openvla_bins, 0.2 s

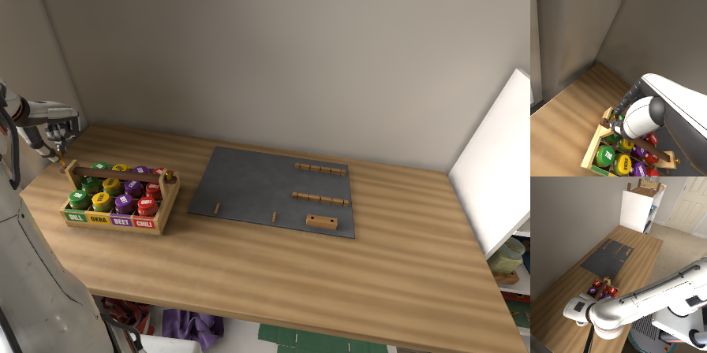R -559 -66 830, -8 71 70, 7 -70 71, 2, tips 21 50 176, 22 82 178, 10 64 89, -15 61 80, -31 59 72. Base. Camera 743, 7 -74 -67

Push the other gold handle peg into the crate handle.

129 128 128 128 128 128 0 128 128 128 128 128 128 128 128 128 128 128 128 128 128 128 128 128 128
